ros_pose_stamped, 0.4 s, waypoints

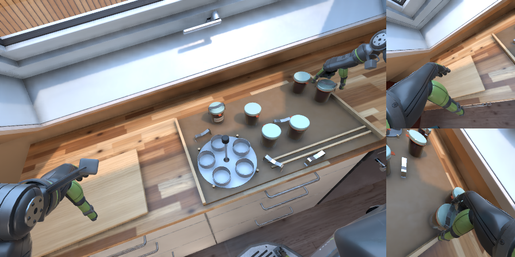R 466 -607 103, 1 -1 -100, 91 42 0, 62, tips 15 -6 124, 15 99 125, 7 43 74, -10 40 66, -21 39 60. L 464 335 306, 0 0 -100, -100 0 0, 96, tips 15 12 123, 21 -106 124, 4 -106 125, -13 -107 122, -28 -104 102. Base. Camera 149 156 720, 60 -23 -77, -53 -84 -16
right_pose: {position: {x: 0.4661, y: -0.6067, z: 0.1033}, orientation: {x: 0.537, y: 0.843, z: -0.002, w: 0.004}}
right_gripper: {position: 0.0620}
right_thumb: {thumb_x: 0.0150, thumb_y: -0.0059, thumb_z: 0.1243}
right_index: {index_x: 0.0151, index_y: 0.0989, index_z: 0.1255}
right_middle: {middle_x: 0.0066, middle_y: 0.0432, middle_z: 0.0744}
right_ring: {ring_x: -0.0097, ring_y: 0.0400, ring_z: 0.0663}
right_little: {little_x: -0.0211, little_y: 0.0388, little_z: 0.0599}
left_pose: {position: {x: 0.4637, y: 0.3351, z: 0.3063}, orientation: {x: 0.707, y: -0.707, z: -0.002, w: 0.001}}
left_gripper: {position: 0.0960}
left_thumb: {thumb_x: 0.0151, thumb_y: 0.0120, thumb_z: 0.1231}
left_index: {index_x: 0.0211, index_y: -0.1056, index_z: 0.1242}
left_middle: {middle_x: 0.0040, middle_y: -0.1062, middle_z: 0.1253}
left_ring: {ring_x: -0.0125, ring_y: -0.1069, ring_z: 0.1215}
left_little: {little_x: -0.0281, little_y: -0.1044, little_z: 0.1022}
base: {forward: 0.0000, left: 0.0000, turn_left: 0.000}

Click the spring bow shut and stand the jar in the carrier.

right_pose: {position: {x: 0.4658, y: -0.6069, z: 0.1035}, orientation: {x: 0.537, y: 0.843, z: -0.001, w: -0.002}}
right_gripper: {position: 0.0604}
right_thumb: {thumb_x: 0.0150, thumb_y: -0.0014, thumb_z: 0.1243}
right_index: {index_x: 0.0152, index_y: 0.0950, index_z: 0.1255}
right_middle: {middle_x: 0.0066, middle_y: 0.0432, middle_z: 0.0745}
right_ring: {ring_x: -0.0097, ring_y: 0.0399, ring_z: 0.0662}
right_little: {little_x: -0.0208, little_y: 0.0387, little_z: 0.0600}
left_pose: {position: {x: 0.4634, y: 0.3353, z: 0.3064}, orientation: {x: 0.707, y: -0.707, z: -0.001, w: 0.001}}
left_thumb: {thumb_x: 0.0150, thumb_y: 0.0120, thumb_z: 0.1231}
base: {forward: 0.0001, left: 0.0001, turn_left: 0.000}
